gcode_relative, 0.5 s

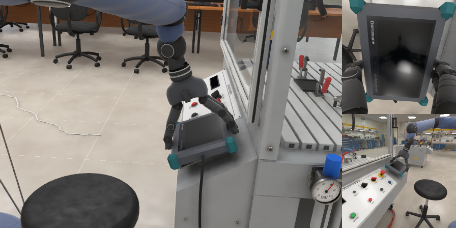R 842 -65 751, 36 0 -93, 93 1 36, 152, tips 0 -99 173, 15 93 176, -15 93 176. Camera 790 -1013 1196, -4 93 -38, 100 5 4

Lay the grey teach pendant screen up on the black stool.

G91 G1 X-16.8 Y-0.7 Z26.7 A-0.3 B-0.1 C0.4 S152.2
